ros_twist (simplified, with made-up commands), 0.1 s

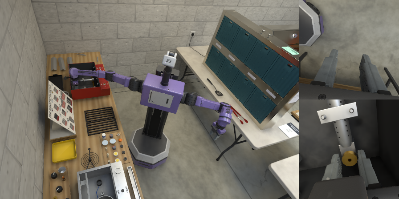R 31 -838 96, 0 0 -100, 86 52 0, 31. L 340 460 316, 0 0 -100, 82 58 0, 40. Base. Camera 1279 25 1444, -71 -7 -70, -23 96 14

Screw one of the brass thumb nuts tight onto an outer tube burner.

right_twist: {linear: {x: 0.000, y: 0.000, z: 0.000}, angular: {x: 0.00, y: 0.00, z: 0.00}}
right_gripper: {position: 0.020}
left_twist: {linear: {x: 0.000, y: 0.000, z: 0.000}, angular: {x: 0.00, y: 0.00, z: 0.00}}
left_gripper: {position: 0.040}
cmd_vel: {linear: {x: 0.000, y: 0.000}, angular: {z: 0.00}}
